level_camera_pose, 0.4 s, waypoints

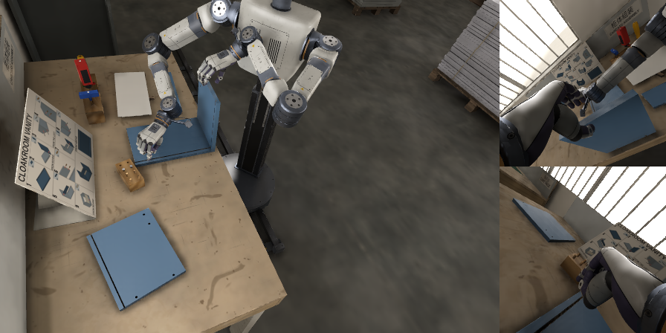R -247 975 803, -20 89 -41, -39 -46 -80, 0, tips 21 44 80, 18 47 124, 6 44 74, -10 40 66, -22 39 60. L -38 728 1027, -20 98 -9, 90 21 39, 50, tips 15 -14 124, 21 -79 125, 4 -79 125, -13 -80 122, -27 -82 109. Base. Camera 1888, 13 76 63, 99 -16 0
R438744451480589459461454420000t500500500i500500500m500500500r500500500l500500500 L490682507480598491590521539050t500500500i500500500m500500500r500500500l500500500 B500500500

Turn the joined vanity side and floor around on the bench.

R438750451480589459461455420000t501501501i500501501 L490689507480598492590521539050
